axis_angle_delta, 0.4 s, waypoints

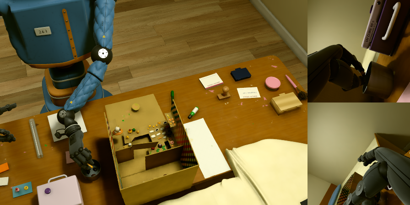R 556 -229 1008, 26 96 14, 97 -25 -6, 96, tips 17 -13 122, 29 106 124, 6 107 125, -18 107 121. L 701 -4 791, 60 47 -64, -80 32 -51, 0, tips 16 -35 124, 25 -59 126, 6 -44 69, -13 -41 62. Camera 1321 21 1977, -56 22 -80, 33 94 2

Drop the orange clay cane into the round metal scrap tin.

right position: 0.0 0.0 0.0; rotation: -0.69 -0.70 -0.19 0.1
left position: 0.1 -0.1 0.0; gripper: 1.1; thumb: 0.1 0.8 0.0; index: 0.1 -0.7 0.0; middle: 0.0 0.0 0.5; ring: 0.0 0.1 0.4
